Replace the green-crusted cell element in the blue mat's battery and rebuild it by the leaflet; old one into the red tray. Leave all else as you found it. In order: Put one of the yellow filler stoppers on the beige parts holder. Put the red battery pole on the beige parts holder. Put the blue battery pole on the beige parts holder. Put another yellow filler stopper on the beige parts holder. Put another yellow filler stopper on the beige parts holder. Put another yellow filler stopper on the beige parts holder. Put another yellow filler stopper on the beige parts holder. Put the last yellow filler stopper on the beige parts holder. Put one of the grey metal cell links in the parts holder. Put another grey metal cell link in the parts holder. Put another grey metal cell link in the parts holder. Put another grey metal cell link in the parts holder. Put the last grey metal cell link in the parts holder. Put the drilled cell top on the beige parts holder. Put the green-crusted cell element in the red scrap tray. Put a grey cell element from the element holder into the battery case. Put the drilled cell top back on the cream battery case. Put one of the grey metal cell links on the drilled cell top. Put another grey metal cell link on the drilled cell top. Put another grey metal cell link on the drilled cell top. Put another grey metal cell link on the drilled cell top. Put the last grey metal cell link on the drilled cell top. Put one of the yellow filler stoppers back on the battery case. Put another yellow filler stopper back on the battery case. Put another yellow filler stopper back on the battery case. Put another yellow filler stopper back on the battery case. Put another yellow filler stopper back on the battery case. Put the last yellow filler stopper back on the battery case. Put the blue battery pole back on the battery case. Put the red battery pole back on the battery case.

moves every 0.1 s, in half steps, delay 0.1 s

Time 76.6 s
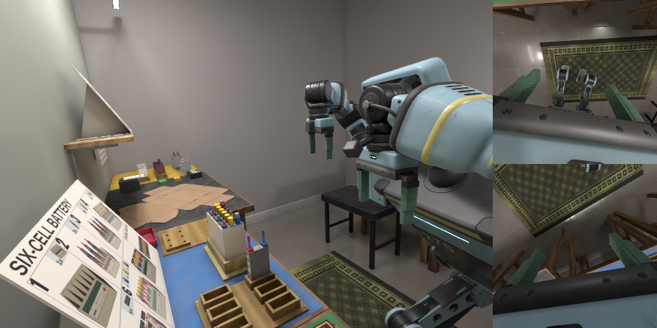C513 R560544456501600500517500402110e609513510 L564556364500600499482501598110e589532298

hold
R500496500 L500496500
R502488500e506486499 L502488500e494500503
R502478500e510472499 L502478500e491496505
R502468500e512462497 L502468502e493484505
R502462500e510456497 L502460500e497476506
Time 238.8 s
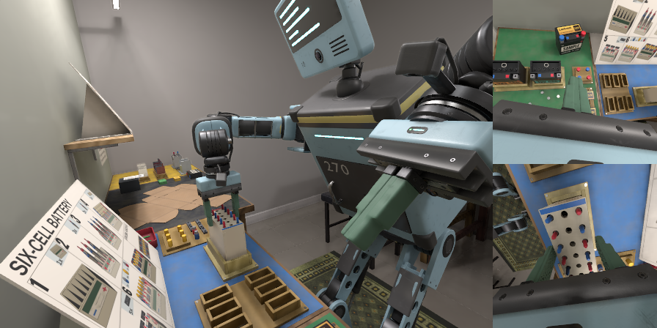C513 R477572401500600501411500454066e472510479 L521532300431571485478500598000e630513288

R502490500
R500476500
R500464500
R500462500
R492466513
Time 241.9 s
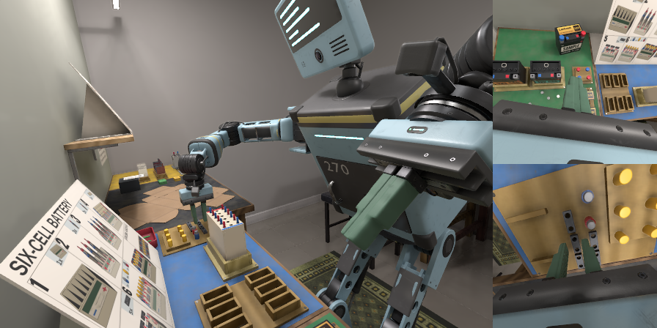C513 R448594449500600500411500454022e480521518 L521532300431571485478500598000e630513288

R500506500
R500520500
R498528500
R498526500
R500516500
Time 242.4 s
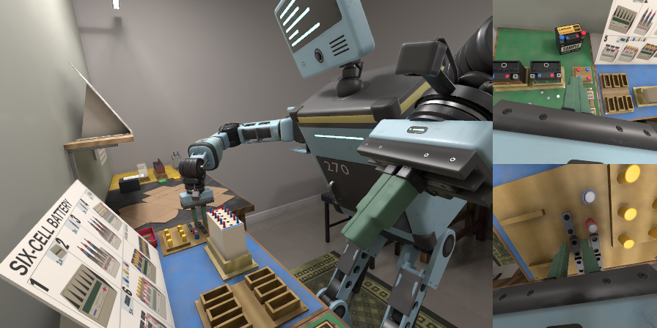C513 R448598449500600500411500454022e479522518 L521532300431571485478500598000e630513288

hold
hold
hold
R500500500500500500478
hold
hold
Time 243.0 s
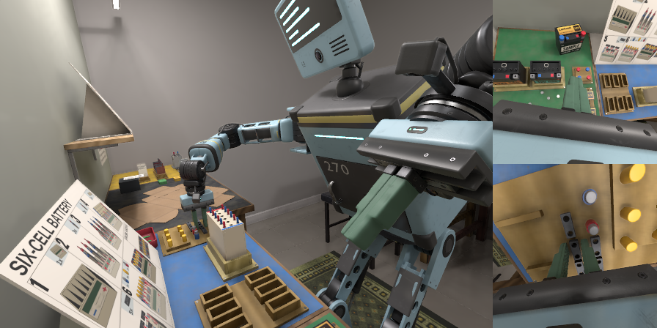C513 R448599449500600500411500454020e479523518 L521532300431571485478500598000e630513288

hold
R500484500
R500456498
R500424498
R501402496e505460509
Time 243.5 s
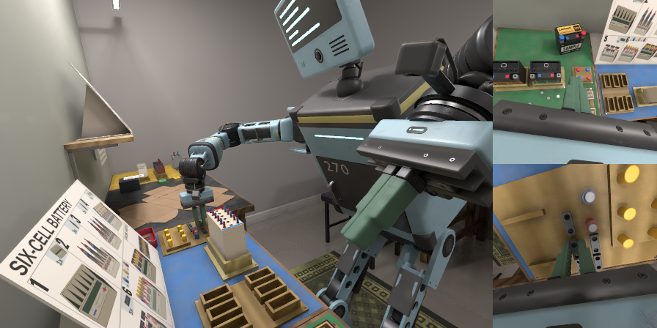C513 R448595449500600500411500454013e479522518 L521532300431571485478500598000e630513288

R506394489500500498500e500456498
R512394478e498458489
R521408457e490464472
R531426436e483466453
R540450417e480472438
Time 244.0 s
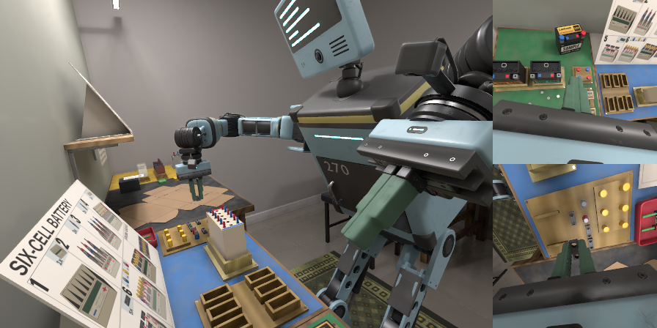C513 R451568444500600500411500455013e479511516 L521532300431571484478500598000e630513288

R544474406e478480425
R546494402e479486418
R549500401
R549500401
R546500402
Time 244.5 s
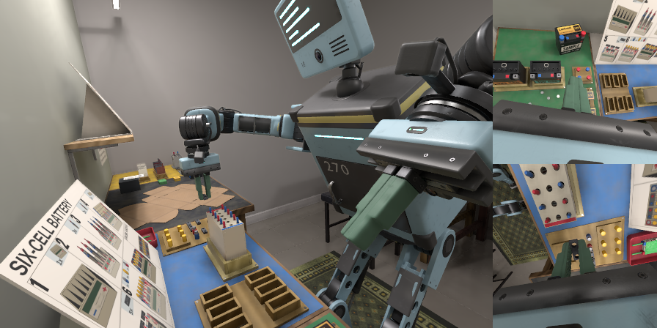C513 R463561419500600501411500454013e474506496 L521532300431571484478500598000e630513288

R547500400
R549500401e504492401
R543506412e508494412
R531512434e508502437
R519514460e506502462
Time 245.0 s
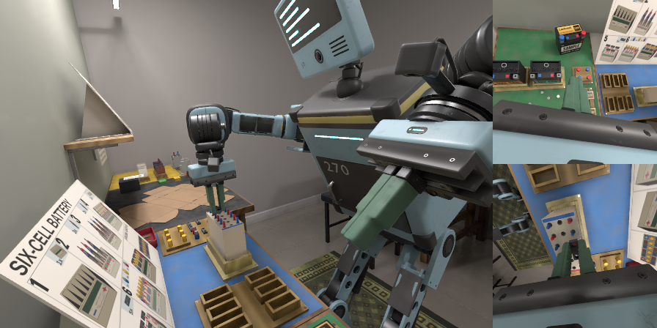C513 R476562393500600501411501454013e474505471 L521532300431571484478500598000e630513288

R507506485e502504488
Re500502500
hold
hold
hold
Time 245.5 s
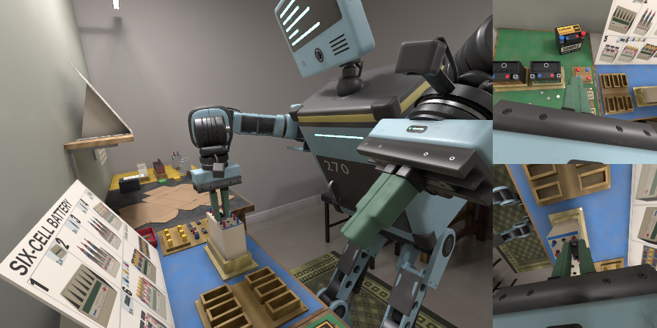C513 R478563388500600500411500454013e474505466 L521532300431571484478500598000e630512288

R500504500
R502510500
R502512500
R500508500
R500504500
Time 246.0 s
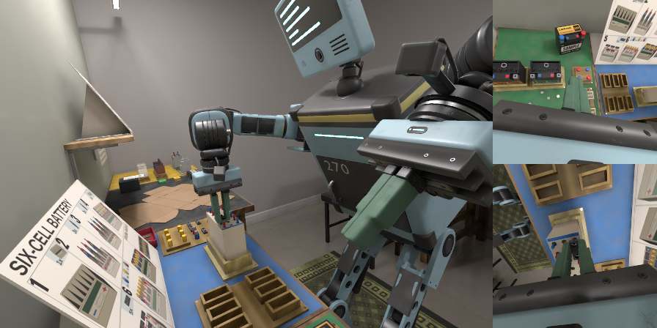C513 R479565388500600500411500454013e474506466 L521532300431571485478500598000e630513288

R500502500
hold
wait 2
R500510500
R500518500
R500522500
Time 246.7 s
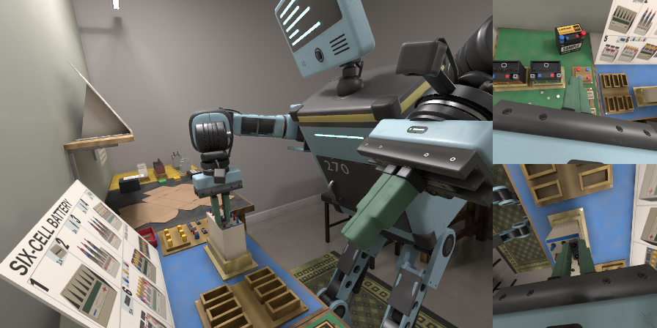C513 R479567388500600500411500454013e474507466 L521532300431571484478500598000e630513288

R498524500
R498524500
R498524500
R498526500
R498524500
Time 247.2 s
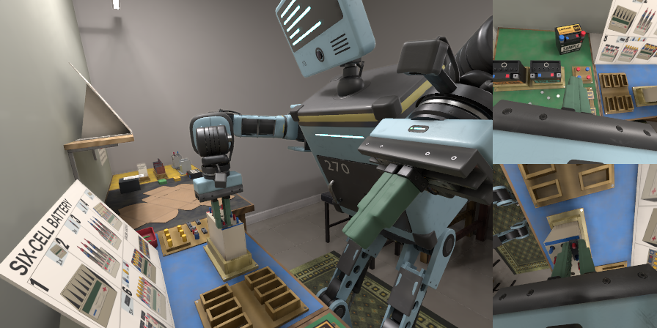C513 R479569388500600500411500454013e474508466 L522532301431571484478500598000e630512288

R498516500
R500508500
R500506500
hold
hold
R498506500500500500510
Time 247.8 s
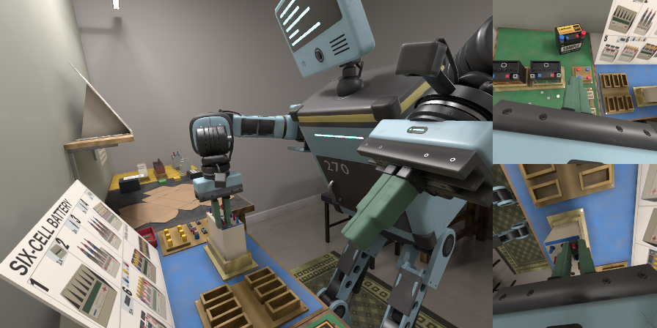C513 R479569388500600500411500454013e474508466 L521532300431571484478500598000e630513288

R498506500500500500509
hold
hold
R500490500
R500468500
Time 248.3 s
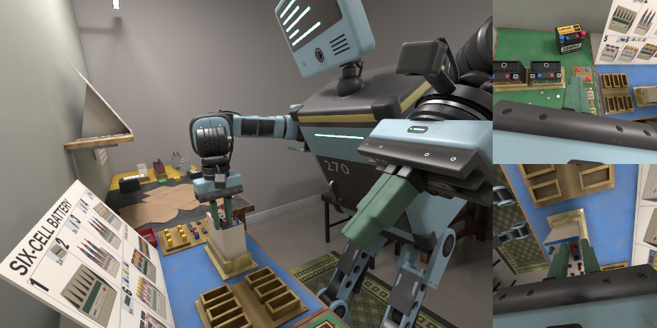C513 R479569388500600500411500454022e474508466 L521532300431571484478500598000e631513288

R493456515
R481466541
R467484568
R460496585
R457500590
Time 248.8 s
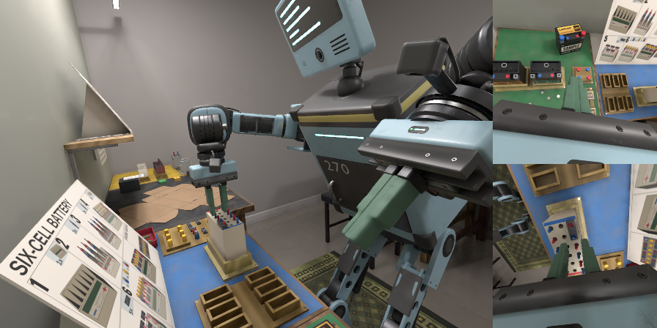C513 R475562396500600500411500454022e473505474 L521532300431571485478500598000e631513288

R457500592e502498585
R457502592
R457502592
R457510590
R460528587
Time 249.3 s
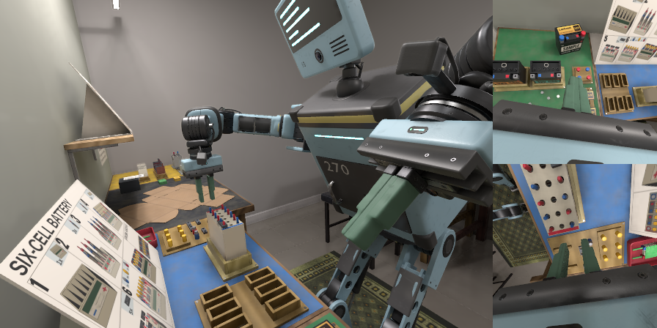C513 R462562421500600500411500454022e474507498 L521532300431571485478500598000e630513288

R466550573
R470572558
R480588537e506534525
R488598522e501534508
R494590509e498532500
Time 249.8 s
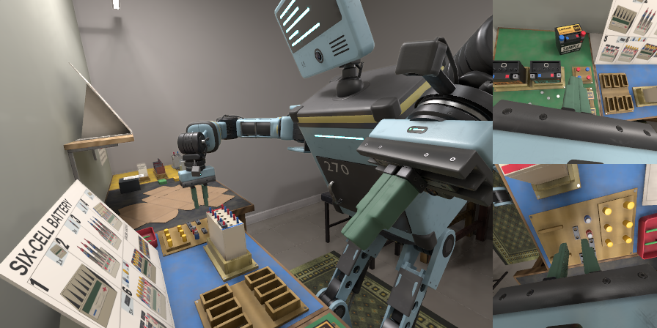C513 R454577439500600500411500454022e477515513 L521532300431571485478500598000e630513288

R497574504
R500548500
R502522500
hold
hold
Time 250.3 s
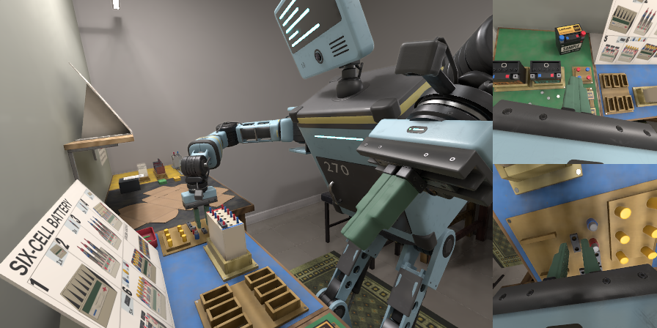C513 R453594440500600500411500454022e477521512 L521532300431571484478500598000e630513288

hold
R498512498
R499524496502500500500
R501526496
R500520500
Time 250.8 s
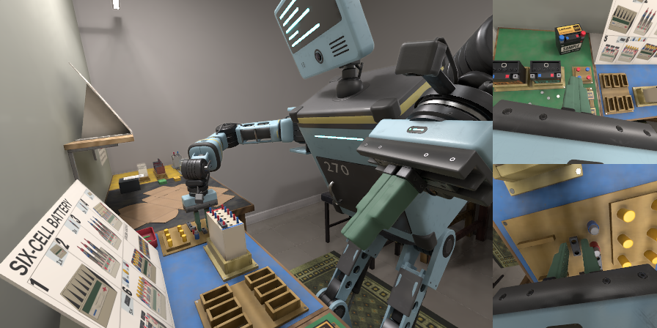C513 R453597439500600501411500454022e477522511 L521532300431571484478500598000e630513288

R500512502
hold
hold
R500500500500500500478
hold
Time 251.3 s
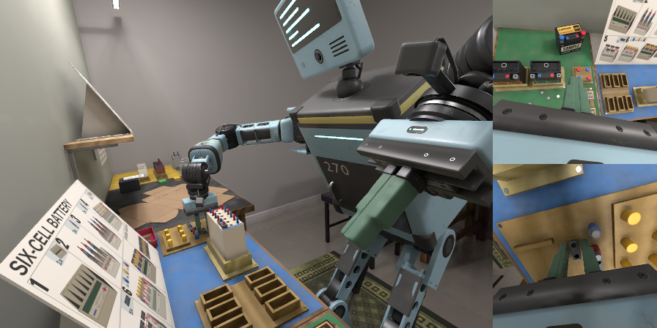C513 R453599440500600501411500454021e476523511 L521532300431571485478500598000e630513288

hold
hold
R500494500
R500472498
R500442498
R502416498
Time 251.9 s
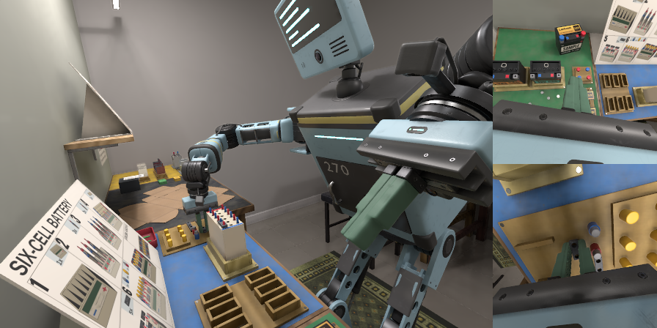C513 R453597440500600501411500454013e476522511 L521532300431571485478500598000e630513288

R505402497e503456505
R510398487500500500500e502452498
R518400475e500458490
R531416456e493460468
R544432438
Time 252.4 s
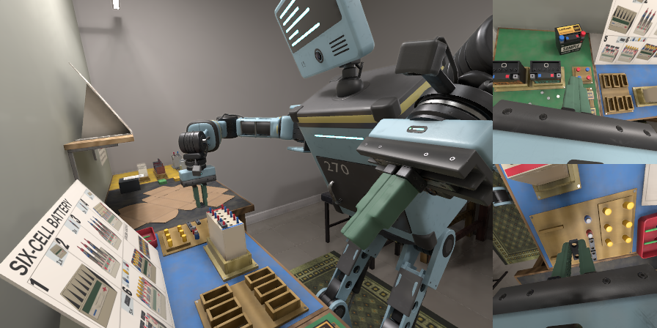C513 R455571437499600500411500455013e477512512 L521532300431571484478500598000e630513288

R555458426
R558480416
R561496415
R561500413
R563500413e493486418
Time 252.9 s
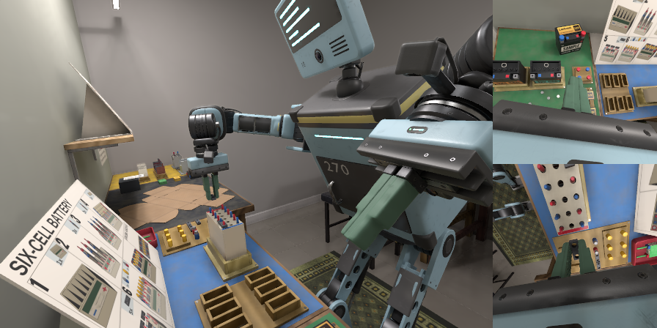C513 R470561417500600501411500455013e474506495 L521532300431571484478500598000e630513288

R560502417
R547510433
R532516455
R516512478
hold
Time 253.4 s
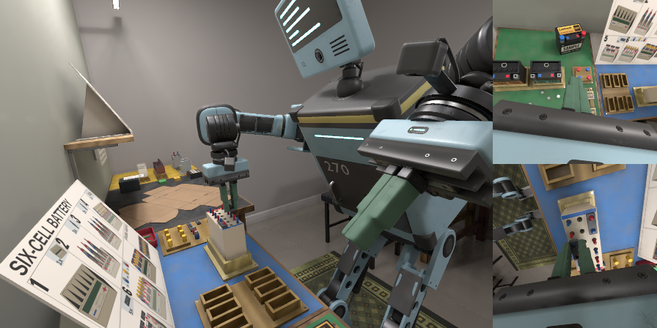C513 R484563398500600501411500455013e473504475 L521532300431571484478500598000e630513288

hold
hold
R500508500
R502516502
hold
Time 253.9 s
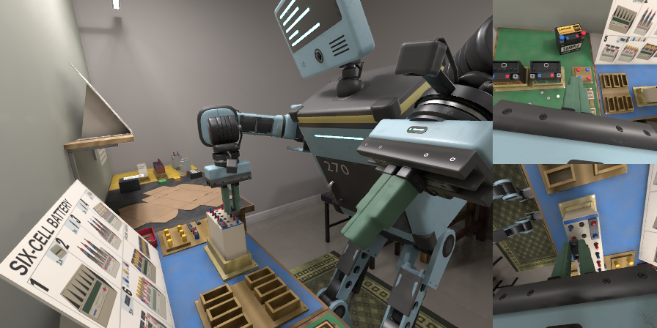C513 R484564397500600500411500455013e473505474 L521532300431571485478500598000e630513288

hold
hold
R498510500
R498518500
R500522500
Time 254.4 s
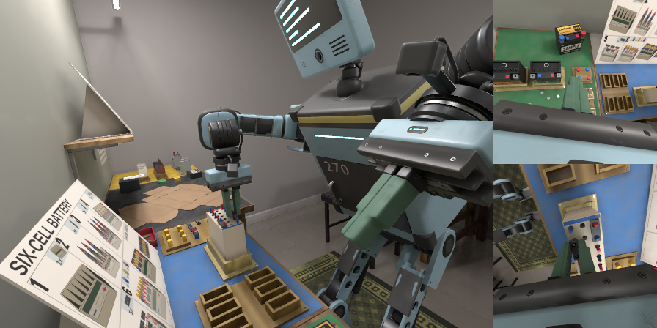C513 R485567398500600500411500455013e473506474 L521532300431571484478500598000e630513288

R500526500
R498528500
R498528500
hold
hold
